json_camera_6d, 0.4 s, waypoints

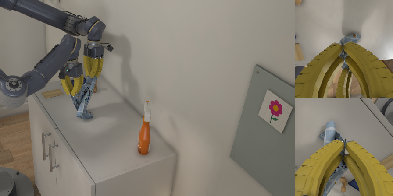R -349 -22 1790, -4 88 48, -93 -21 30, 0. L -266 -106 1858, -9 94 34, 70 30 -65, 0. Camera 1907, 9 -84 -54
{"right": {"position": [-0.349, -0.022, 1.790], "rotation": [-0.365, 0.433, -0.824, -0.930, -0.208, 0.302], "gripper": 0.000}, "left": {"position": [-0.266, -0.106, 1.858], "rotation": [0.709, -0.181, 0.681, 0.699, 0.301, -0.648], "gripper": 0.000}}

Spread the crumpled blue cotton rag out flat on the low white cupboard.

{"right": {"position": [-0.361, -0.054, 1.746], "rotation": [-0.611, 0.346, -0.712, -0.791, -0.295, 0.536], "gripper": 0.000}, "left": {"position": [-0.252, -0.118, 1.822], "rotation": [0.774, -0.199, 0.601, 0.631, 0.320, -0.706], "gripper": 0.001}}
